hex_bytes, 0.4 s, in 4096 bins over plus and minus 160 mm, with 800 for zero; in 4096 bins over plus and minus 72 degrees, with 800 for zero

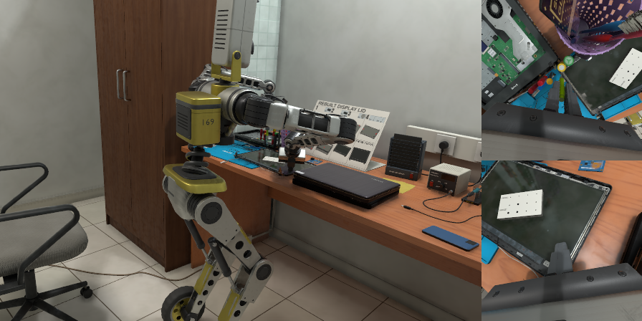R 245 548 1726, 7 78 63, 99 2 -14, 0. L 156 436 2051, 4 100 5, -12 5 -99, 10. Base. Camera 1320, 1 29 96, 100 -4 0

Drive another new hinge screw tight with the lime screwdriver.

800800800800800800FFF800800800800800800FF8800800800
